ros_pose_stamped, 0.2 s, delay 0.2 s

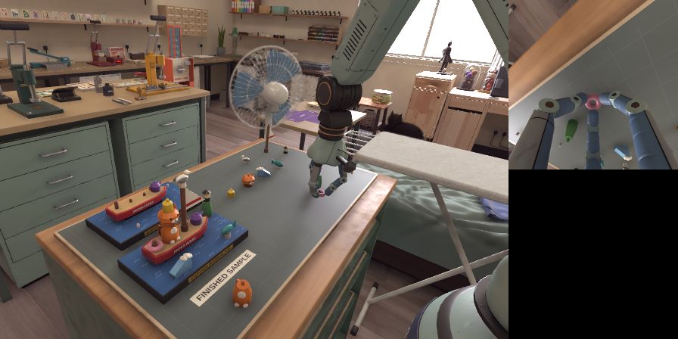R 380 -247 63, 2 -6 -100, 90 44 -1, 22, tips 0 -18 147, 16 10 147, -17 10 146. Base. Camera 136 399 433, 52 -73 -44, -80 -60 6
pose: {position: {x: 0.3796, y: -0.2473, z: 0.0626}, orientation: {x: 0.527, y: 0.849, z: -0.019, w: 0.025}}
gripper: {position: 0.0221}
thumb: {thumb_x: 0.0000, thumb_y: -0.0183, thumb_z: 0.1469}
index: {index_x: 0.0162, index_y: 0.0097, index_z: 0.1471}
middle: {middle_x: -0.0173, middle_y: 0.0099, middle_z: 0.1461}
base: {forward: 0.0000, left: 0.0000, turn_left: 0.000}

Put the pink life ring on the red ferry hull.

pose: {position: {x: 0.4457, y: -0.1623, z: 0.0983}, orientation: {x: 0.500, y: 0.866, z: -0.019, w: 0.022}}
gripper: {position: 0.0076}
thumb: {thumb_x: 0.0000, thumb_y: -0.0105, thumb_z: 0.1439}
index: {index_x: 0.0079, index_y: 0.0040, index_z: 0.1430}
middle: {middle_x: -0.0110, middle_y: 0.0061, middle_z: 0.1431}
base: {forward: 0.0001, left: 0.0000, turn_left: 0.000}
